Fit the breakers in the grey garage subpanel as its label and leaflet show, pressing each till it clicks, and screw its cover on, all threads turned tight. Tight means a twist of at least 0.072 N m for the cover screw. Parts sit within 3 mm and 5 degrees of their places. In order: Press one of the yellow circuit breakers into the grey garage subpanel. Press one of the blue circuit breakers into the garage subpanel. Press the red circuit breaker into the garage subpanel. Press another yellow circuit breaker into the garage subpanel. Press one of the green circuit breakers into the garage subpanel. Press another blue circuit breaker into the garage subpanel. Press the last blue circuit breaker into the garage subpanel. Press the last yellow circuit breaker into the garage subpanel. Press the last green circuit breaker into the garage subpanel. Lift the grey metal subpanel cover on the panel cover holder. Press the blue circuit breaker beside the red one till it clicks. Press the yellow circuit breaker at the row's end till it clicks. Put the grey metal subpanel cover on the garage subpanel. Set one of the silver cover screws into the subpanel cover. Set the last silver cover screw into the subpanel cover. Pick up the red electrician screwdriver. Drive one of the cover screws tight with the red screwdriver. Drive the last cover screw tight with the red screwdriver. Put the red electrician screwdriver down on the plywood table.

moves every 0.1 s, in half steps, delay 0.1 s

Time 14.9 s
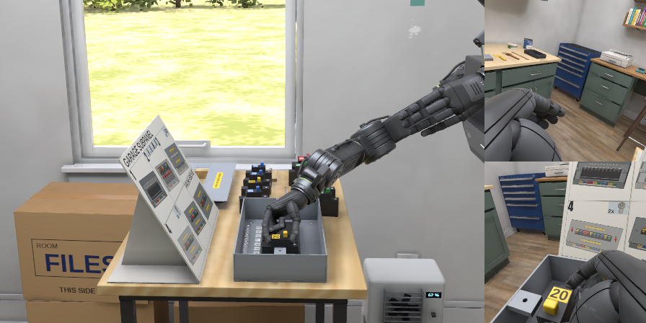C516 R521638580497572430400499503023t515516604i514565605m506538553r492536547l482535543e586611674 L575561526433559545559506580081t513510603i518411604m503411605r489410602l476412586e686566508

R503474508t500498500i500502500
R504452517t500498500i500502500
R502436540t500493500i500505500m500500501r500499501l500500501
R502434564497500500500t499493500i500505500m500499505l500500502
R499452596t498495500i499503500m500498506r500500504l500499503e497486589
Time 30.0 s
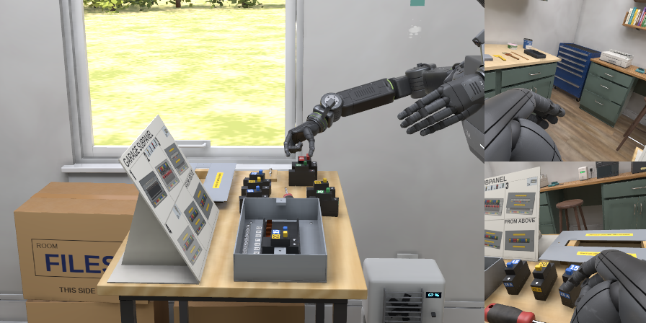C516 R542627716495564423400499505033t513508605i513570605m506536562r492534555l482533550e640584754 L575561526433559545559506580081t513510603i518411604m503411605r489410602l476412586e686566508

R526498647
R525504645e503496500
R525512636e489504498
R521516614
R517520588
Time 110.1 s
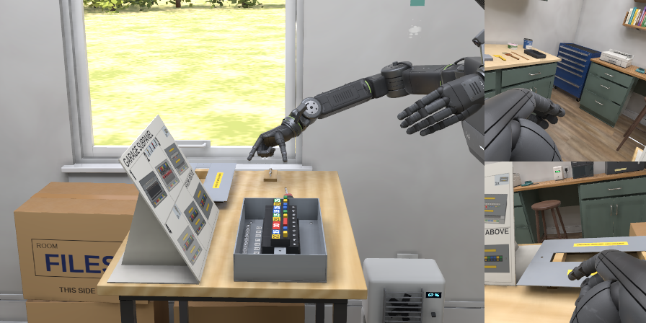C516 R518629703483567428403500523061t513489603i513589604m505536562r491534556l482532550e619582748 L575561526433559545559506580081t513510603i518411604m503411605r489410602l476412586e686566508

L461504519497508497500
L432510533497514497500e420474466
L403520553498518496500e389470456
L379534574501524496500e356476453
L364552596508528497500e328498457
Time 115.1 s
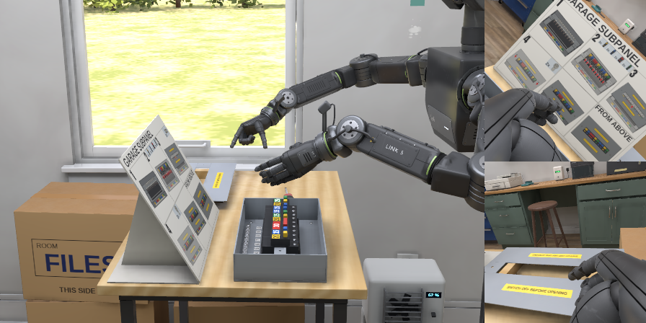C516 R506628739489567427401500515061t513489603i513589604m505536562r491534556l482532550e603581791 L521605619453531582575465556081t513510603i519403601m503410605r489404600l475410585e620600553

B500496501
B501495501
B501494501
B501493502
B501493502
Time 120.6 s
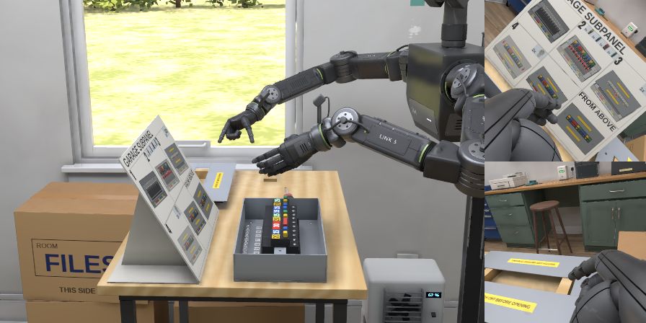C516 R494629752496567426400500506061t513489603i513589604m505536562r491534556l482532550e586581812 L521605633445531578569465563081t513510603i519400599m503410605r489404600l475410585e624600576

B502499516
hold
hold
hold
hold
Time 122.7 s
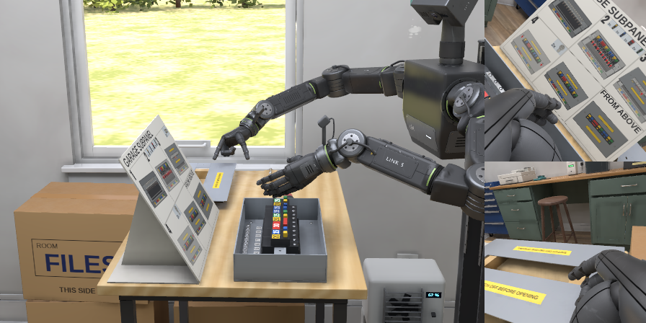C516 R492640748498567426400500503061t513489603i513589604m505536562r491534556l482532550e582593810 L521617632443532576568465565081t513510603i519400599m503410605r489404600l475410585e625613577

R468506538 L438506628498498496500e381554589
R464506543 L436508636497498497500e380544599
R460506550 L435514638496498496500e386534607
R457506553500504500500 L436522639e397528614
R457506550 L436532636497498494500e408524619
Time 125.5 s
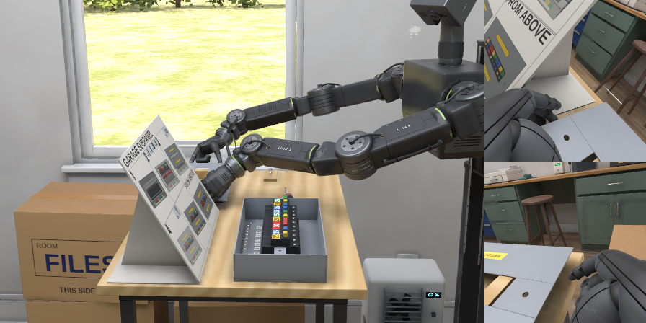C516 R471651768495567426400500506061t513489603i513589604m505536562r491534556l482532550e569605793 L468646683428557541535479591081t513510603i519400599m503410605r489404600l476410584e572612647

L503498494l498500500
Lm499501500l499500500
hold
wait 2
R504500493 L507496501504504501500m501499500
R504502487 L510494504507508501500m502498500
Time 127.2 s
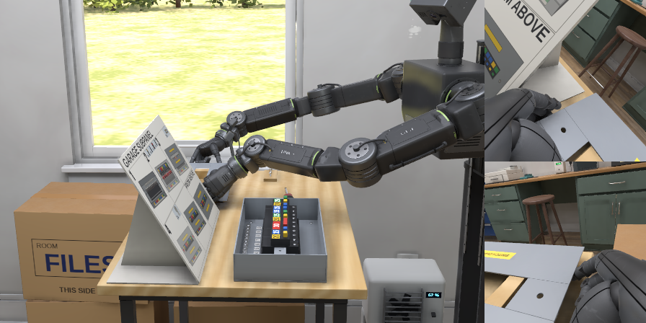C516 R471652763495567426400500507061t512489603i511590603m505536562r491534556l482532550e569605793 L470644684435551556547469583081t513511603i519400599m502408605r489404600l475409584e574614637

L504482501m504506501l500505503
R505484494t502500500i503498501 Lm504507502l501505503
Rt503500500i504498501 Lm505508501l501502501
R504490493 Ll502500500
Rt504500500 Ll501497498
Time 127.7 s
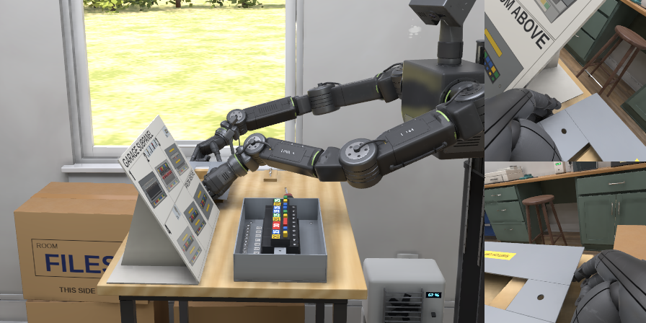C516 R471650763495567426400500507060t510490603i511587604m505536562r491534556l482532550e570604794 L470643684435550557547468582081t513511603i519400599m504412606r489404600l476413587e574614637

R502492491500498500500t504500500i504501500 Lm502504501l500494496
Rt504501500i504502500 Lm501502500l498492494
Rt505502500i504503499 Lm499501500l497493495
Rt506503500i504503499 L503492503499502501500m499502500l496496497
R505490494 Lm499504501l497500500
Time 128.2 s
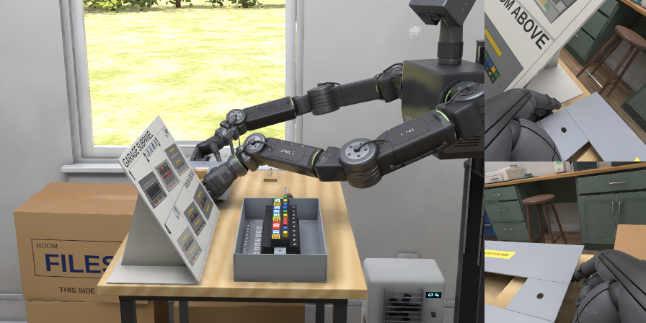C516 R471650762495567426400500507058t513491603i513588604m505536562r491534556l482532550e569604794 L470643684435550557547468582081t513511603i519400599m503409605r489404600l475406581e574614637

Rt503502501i503503499 Lm501506502l498501501
Rt503502501 Lm504509502l499501501
Rt504501501 Lm507513502l498500500
Ri503504499 Lm508515502
Rt503501500i502504499 L506494503m507516501l498500500
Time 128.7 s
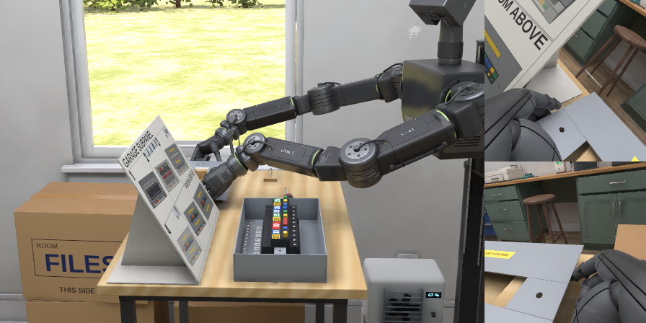C516 R471650763495567426400500507057t514493603i514588604m505536562r491534556l482532550e570604794 L470643684435550557548469582081t513511603i519400599m503409605r488404600l472405581e574613637

Rt503501500 Lm505515501
Rt503500499 Lm503513501l498499499
Lm500508501
Ri501500500 Lm497504502
Lm494500502
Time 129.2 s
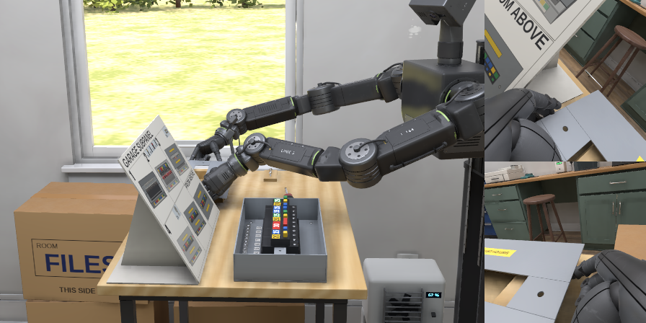C516 R471650763496567426400500506056t513495603i513591603m505536562r491534556l482532550e570604794 L470643684435550557548469582081t513511603i519400599m506414605r488404600l470406581e574614637

Ri501500500 Lm493498501
R503492494 Lm496498500
Lm502501499r501500500l498500499
Lm509503499
Ri502500500
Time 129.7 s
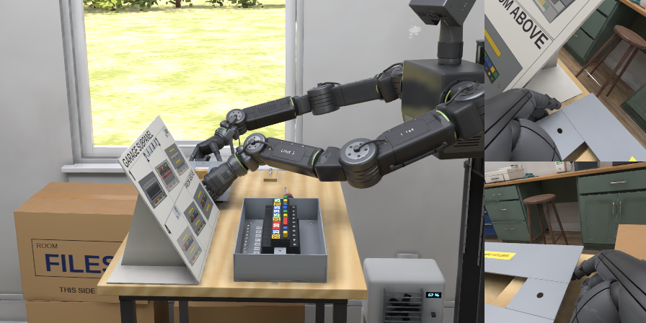C516 R471650762496567426400501506056t513494603i513589604m505536562r491534556l482532550e569604794 L471643684435550557548469582081t513511603i519400599m498407605r487403600l469406581e574614637

R506484497 L506486503m508505500
R511468502 L510470509m508507500
R522450509 L521452516m508509501
R536434514 L536436519m507509501
R556430513 L556430519502502504500m504508502
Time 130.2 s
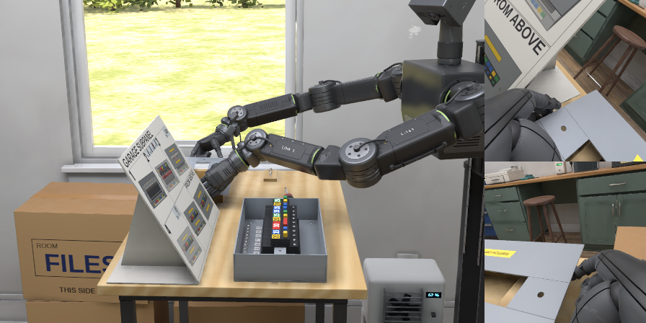C516 R473645764495567426400500507055t512495603i513589604m505536562r491534556l482532550e572602799 L473638686435550557548469582081t513511603i519400599m507412605r489404600l469407582e573613635

R577432505 L580434507506508508500m501506503e518508435
R593438498 L599440498512516514500m498503503e531520412
R607446489 L614448490512520516500m495502503e543524399
R614448485i502500500 L621452483514522518500m494503501l498498499e552526398
R615450477i502499500 L623454477514522518500m496506500e559524399
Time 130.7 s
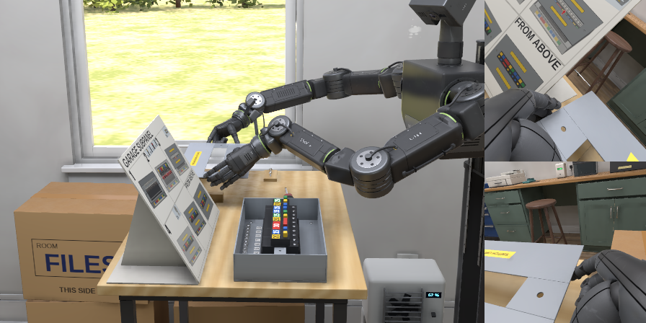C516 R490635765495567426400500507055t513494603i513588604m505536562r491534556l482532550e587593814 L490627686437542565557468576081t513511603i519400599m500408606r489404600l468407582e580616619

R610454465i502498501 L617456463512522516500m501504500
R598460443i501497501 L603462443511518512500m507503499
R581468420i501497501 L585470421508514510500m508504499
R559478399t503499500i502496501 L562480402m508505499e575484403
R543484387i502497501 L543488390m508508500e573474407
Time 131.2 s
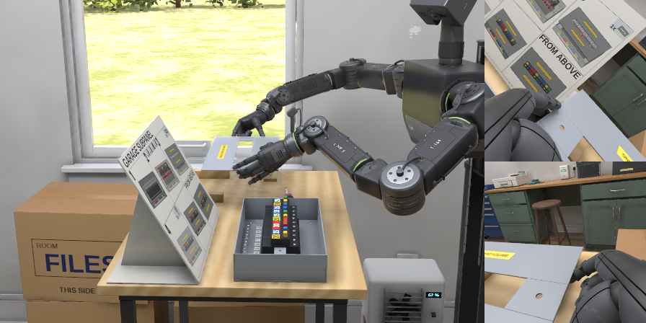C516 R506629756495567426400500507054t514494603i513585605m505536562r491534556l482532550e598588820 L508621677441533574566467568081t513511603i519400599m502408604r489404600l467406581e590619603

R532488381i502497501e461496481 L530492384m508510501e574466413
R527492378i502497501 L525494383m506511503e575464420
R524492378499500501500i502496501 L524494381i498500499m504509503e578462425
R525494377 L524494381i497498498m502507504e580458432
R525494377i502496501 L523494383497500500500i495495496m500507504e576454440
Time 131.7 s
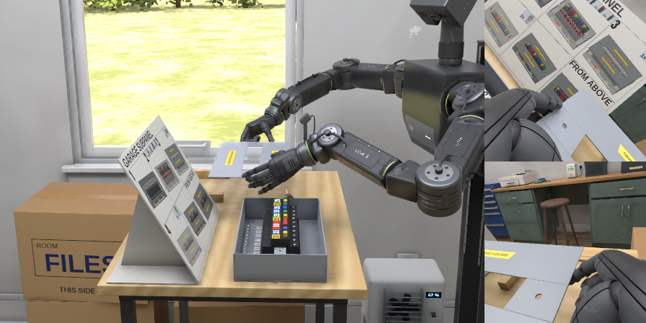C516 R512628731495567426400500507054t514493602i513581605m505536562r491534556l482532550e590588816 L514620652442532575567467567081t513511603i520402600m506409605r489404600l467405581e608612583

R525494377 L523494383497498497500i495494496m498508504
R524494378 L521494384496498496500i495494496m498510502
R524496378i503497501 L523494386497498494500i498494496
R525496377i502497501 L523492386497498494500i502500500m502507500
R525496377 L523494386497496494500i504503502m505505499
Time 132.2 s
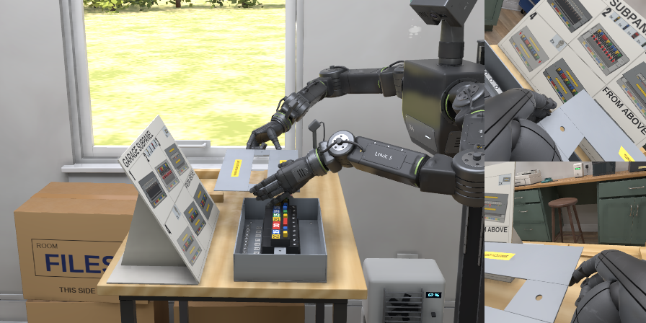C516 R515628711495567426400500507053t513493602i513580606m505536562r491534556l482532550e580593808 L517620631441535573565466568081t513511603i515396596m500409606r489404600l467405581e620604575

R525496377i502497501e429528414 L521492384m508504499
R524496378 L521494384496496496500
R525498380 L521494384496496496500i502498499m508509500
R524498381 L521494384496496496500i502494496m507512501
R524498381i502499500e447522395 L520492386496496496500i500494496m505514502
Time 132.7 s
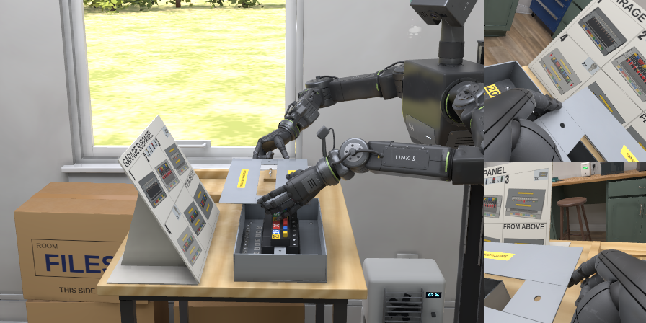C516 R520628685495567426400500507052t514493602i513578606m505536562r491534556l482532550e565600789 L521621606441539571561465571081t513511603i521401600m506408603r489404600l467405581e634594570

R524498381t503500500i502500500e451516391 L521494387497496494500i497494496m503512503
R524500381 L521496387497496494500i494494496m500510504
R524508381i503501500 L521506384i492494496m498509504
R523520386t504500500 L519518390497498497500i491495496m497509504
R519528399e485528400 L516528402i500503502m497512503
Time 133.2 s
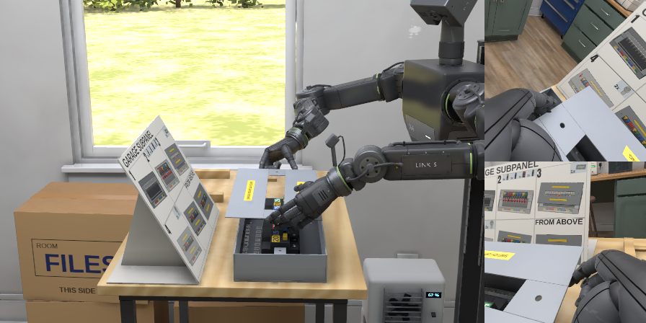C516 R524630662495566425400500507053t513493602i513580606m505536562r491534556l482532550e557604768 L524622583441542569558463572081t513511603i514394595m502408606r489404600l468411585e640590569

R514532419e492522417 L512530422i504505504m500514502
R511526443 L510524447i506506504m503512501
R507514469 L507510474m507510501
Lm508508500
Ri502499500 Li501502501m508506499
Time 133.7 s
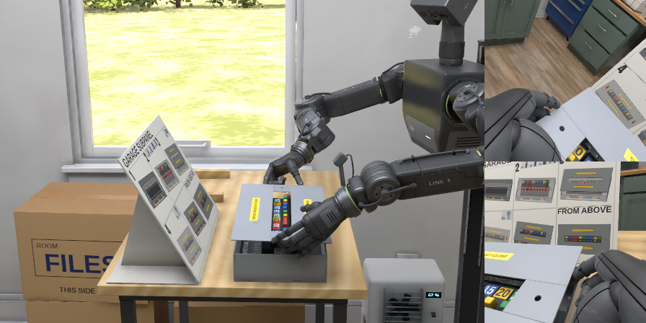C516 R525635651495567426400500507053t513493602i514580606m505536562r491534556l482532550e556607758 L526627572441543568558463573081t513511603i519399599m502411606r489404600l467406581e641590569

Li500506503m507505499
Ri501499501 Li499506503m506504499
Li497506503m503502501
Li495506503m501501502
Li494506503m498502503
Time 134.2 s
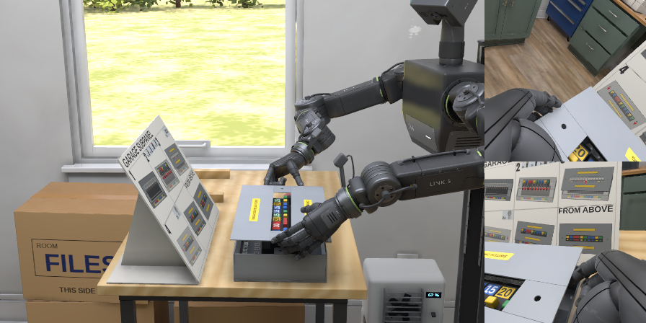C516 R525635650495566425400500507053t514493602i513580606m505536562r491534556l482532550e556608757 L526627571441543568557463573081t513511603i520399599m505410605r489404600l467406581e641590569

Ri502499500 Li493506503m497503503
Ri502500500 Lm498505503
Ri502501500 Li498506503m501507502
Ri502502500 Li502502501m505510501
Li506498499m508508501
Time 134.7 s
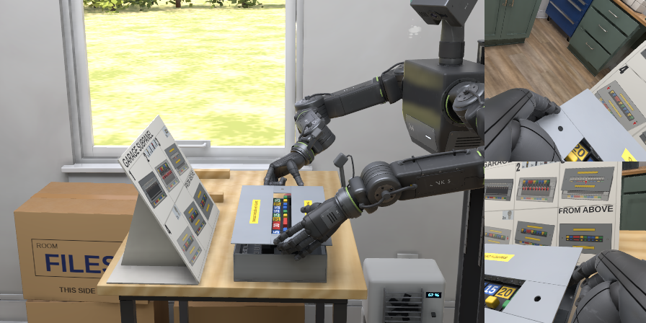C516 R525635650495566425400500507053t514492602i513581606m505536562r491534556l482532550e556608757 L526627571441543568557463573081t513511603i516405601m499407606r488404600l467406581e640590569

Li509493496m508508500
Ri502501500 Li509494497m508507500
Li505494497m507508500
Ri502502499 Li499494497m505509500
Rt503500500 Li495499499m502509500
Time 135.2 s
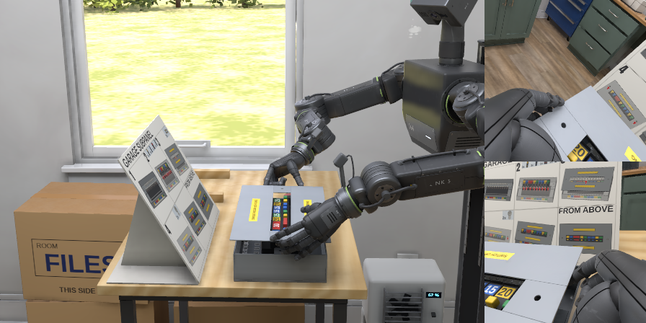C516 R525635650495566425400500507054t514493602i513582606m505536562r491534556l482532550e556608757 L526627571441543568557463573081t513511603i525399599m507410604r489404600l467406581e640590569

Li492501500m498509501
Rt503500500 Li490502500m496508502
Rt503500500 Li490499498m495506503
Ri502500500 Li491496496m498506504
Li495494496m502506504
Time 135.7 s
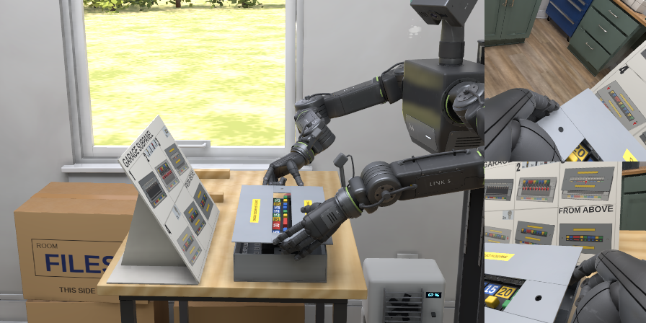C516 R525635650495566425400500507053t513494602i513582605m505536562r491534556l482532550e556608757 L526627571441543568557463573081t513511603i514400598m498410605r488404600l467406581e640590569

Ri502499501 Li501494496m507506503
Li509495497m508508501
Ri501498501 Li508502502m508507500
Li504503502m508505499
Li501503502m507504499
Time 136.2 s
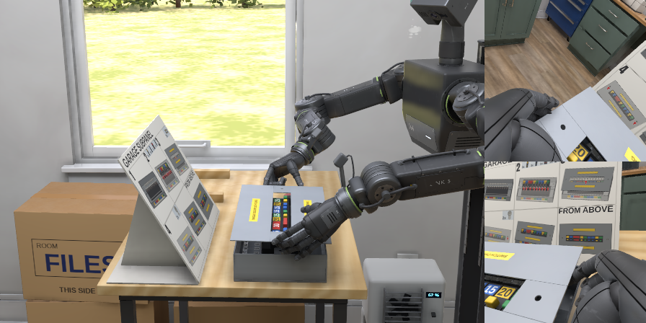C516 R525635650495566425400500507052t513493602i513581606m505536562r491534556l482532550e556608757 L526627571441543568557463573081t513511603i519398598m504409606r489404600l467406581e640590569

Ri502499500 Li499503502
Li499501501m502506499
Li498502501m498506500
Li498502501m495506501
Lm494506502
Li499500500m496505503
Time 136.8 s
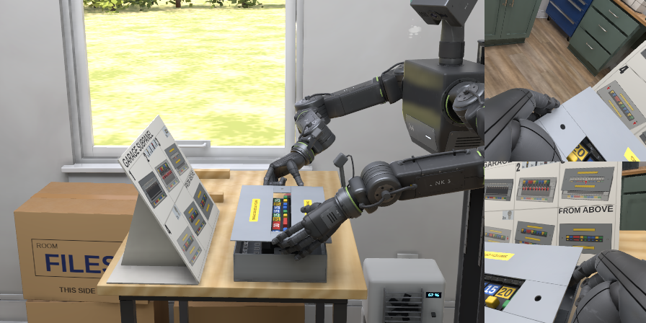C516 R525635650495566425400500507052t513493602i513579606m505536562r491534556l482532550e556608757 L526627571441543568557463573081t513511603i518399598m503411604r489404600l467406581e640590569

Li501497498m501506504
Li501498499m507506504
Ri502499501 Li501500500m508509503
Lm508512502
Lm508511501
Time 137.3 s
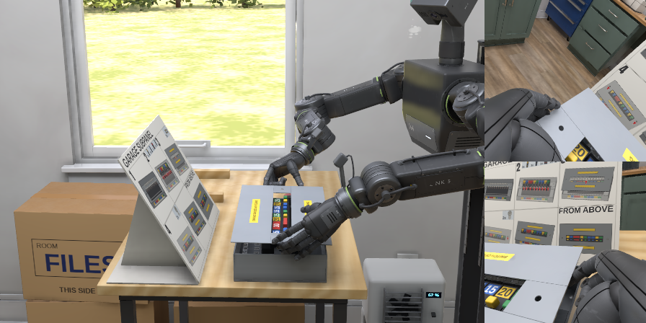C516 R525635650495566425400500507052t513493602i513580606m505536562r491534556l482532550e556608757 L526627571441543568557463573081t513511603i519399599m501407606r489404600l467406581e640590569

Li500501500m508510500
Li499502501m506508500
Ri503499500 Li499503502m503506499
Ri503500500 Li498505503m499505499
Li498506503m496504499
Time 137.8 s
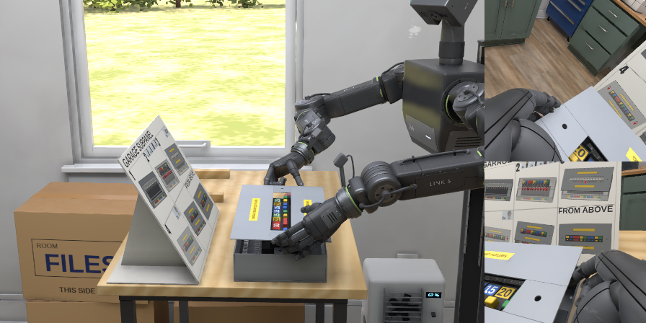C516 R525635650495566425400500507052t513493602i513580606m505536562r491534556l482532550e556608757 L526627571441543568557463573081t513511603i519399598m507411605r489404600l467406581e640590569

Ri502501500 Li498507504m494504501
Li500508504m495502502
Li501508504m499502503
Li502502501m504504504
Ri501500500 Li502495498m508506504
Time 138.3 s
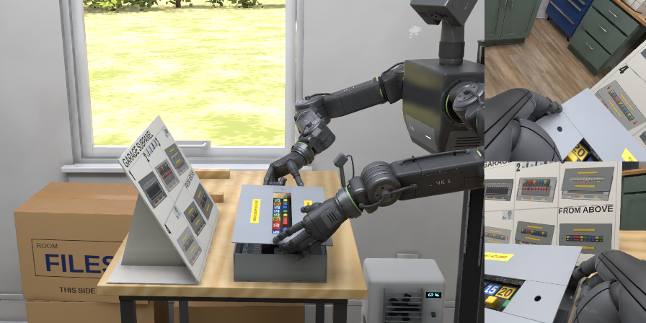C516 R525635650495566425400500507053t513493602i514581606m505536562r491534556l482532550e556608757 L526627571441543568557463573081t513511603i518407603m498408605r488404600l467406581e640590569

Li501493496m508510503
Li500493497m508512502
Li499494497m508510501
Li499494496m507509500
Ri502499500 Li497494496m506507500
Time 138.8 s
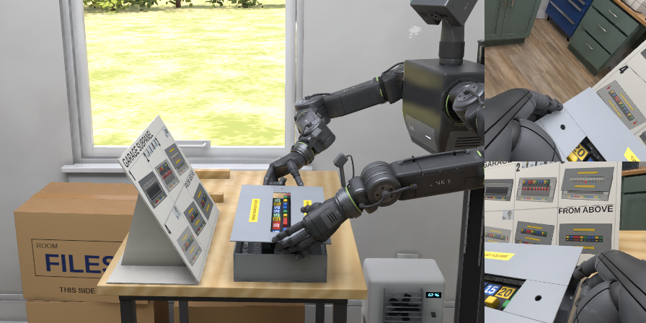C516 R525635650495566425400500507053t513493602i513581606m505536562r491534556l482532550e556608757 L526627571441543568557463573081t513510603i520403601m504408606r489404600l467406581e640590569

Li495494496m504507500
Li494494496m502509500
Ri502499501 Li493494496m501511501
Li492494495m500514501
Rt503500500 Lm502515502
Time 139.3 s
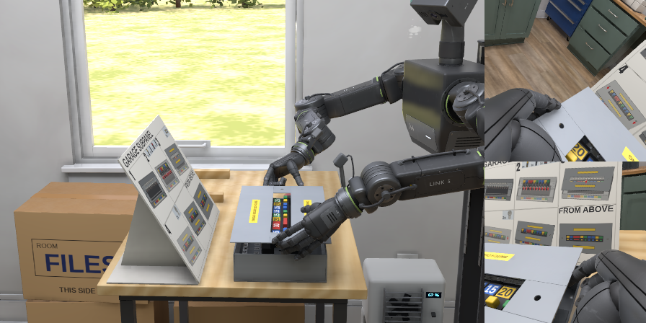C516 R525635650495566425400500507052t514493602i513580606m505536562r491534556l482532550e556608757 L526627571441543568558463573081t513511603i518400599m502408604r489404600l467406581e640590569

Li497495496
Li504499500m504510503
Li506502502m505507504
Li505503502m506506503
Ri502500500 Lm506504503
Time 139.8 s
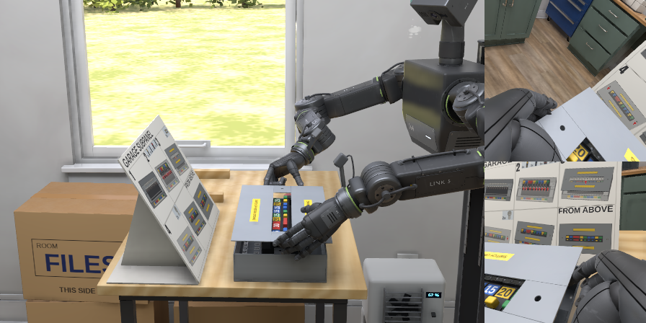C516 R525635650495566425400500507052t514493602i513580606m505536562r491534556l482532550e556608757 L526627571441543568557463573081t513511603i516397597m503412606r489404600l467406581e640590569

Li501502501m504505501
Li501503502m502505500
Ri502500500 Li501506503m499505499
Lm497504499
Li500507503m496504499
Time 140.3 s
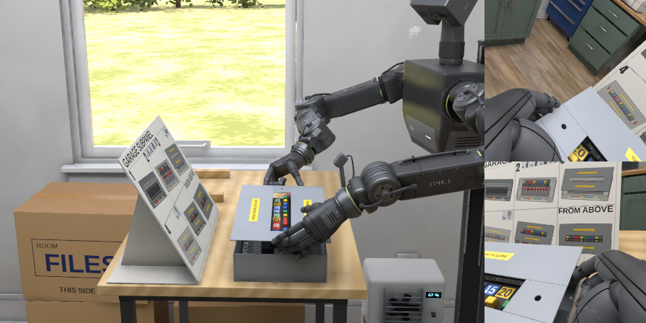C516 R525635650495566425400500507052t514493602i513580606m505536562r491534556l482532550e556608757 L526627571441543568557463573081t513511603i520400599m504409605r489404600l467406581e640590569

Li498506503m498506499
Li498505503m501508501
Li499500500m505509502
Ri501500500 Li500494497m508509504
R502484504 L500484506i500493496m508507504
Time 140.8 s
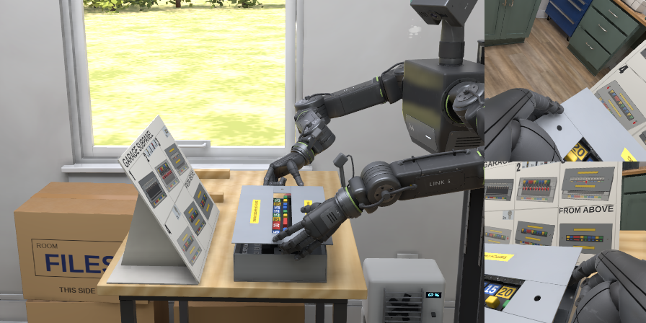C516 R525635650495566425400500507052t514493602i513580606m505536562r491534556l482532550e556608757 L526627571441543568558463573081t513511603i518407603m500410604r489404600l467406581e640590569

R499466504 L499464507i499494497m508507504
R496444510501498499500 L496444513500500500500i498494496m508509503
R495428520503498497500i502499501 L496428526i497494496m506511502
R494432543e492454533 L492434547i496494496m505513501
R491450570e500462559 L491450575i495494496m503512501
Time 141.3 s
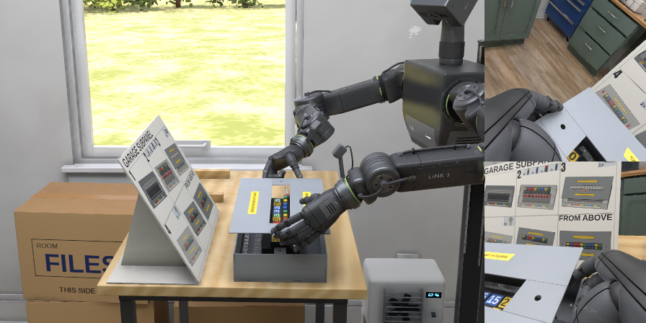C516 R525629651495567426400501507052t514493602i513580606m505536562r491534556l482532550e555604758 L525621572441543568557463573081t513511603i520404601m505407606r489404600l467406581e640589569

R490470594e510470584 L488470600500502500500i494494496m502510501
R487486610 L487484615i493494496m500510501
R487494615i502500500 L486490622i493494496m501510501
R487498618 L486494622i495494496m502510501e463516505
R487498618i502501500 L486496622500502503500i498494496m505511501e459518506
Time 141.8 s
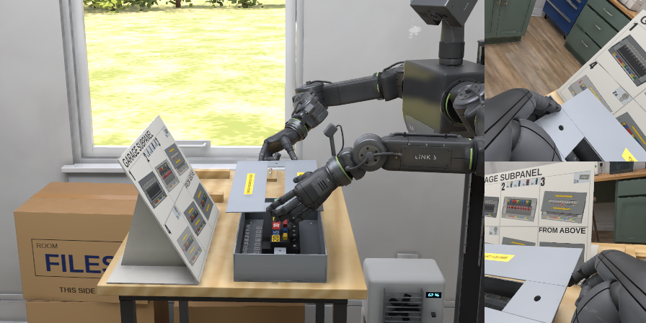C516 R522623670496567426400501507052t515493602i513580606m505536562r491534556l482532550e559599778 L523616591441543568557462573081t513511603i516402600m501409605r489404600l467406581e637590569

R485500618 L486498622502504507500i501494496m507513501e455520508
R483500620i503501500 L486500622502504510500i504494496m507514501
R482502618i503501500 L486500622502506510500i505494497m507514502
R482502618e561476588 L485500621502506510500i504494496m507513502
R482502618e563474582 L485500621505506510500i502494496m506510503
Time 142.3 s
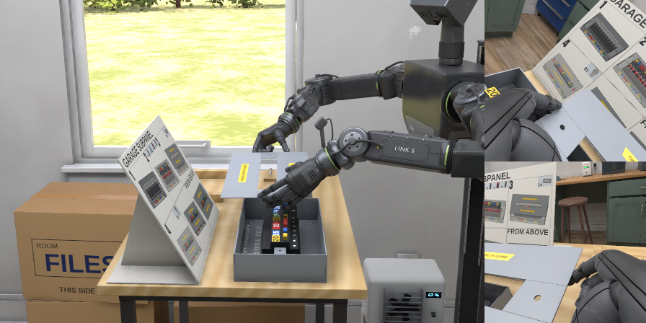C516 R519624690496567426400501507053t514493602i513581606m505536562r491534556l482532550e567597794 L520616611441541570559463572081t513511603i521399599m504412605r489404600l467406581e630594570

R482502618e565472575 L485502621505506510500i499500500m502506503
R483502617e564474566 L486502622505506510500i497503502m498503503
R483504617t503499500i502500500e565472562 L486502622503506511500i497505503m494502501
R483502617 L486502622503508511500m493502500
R483502617 L485502621503506511500i499502501m495503499
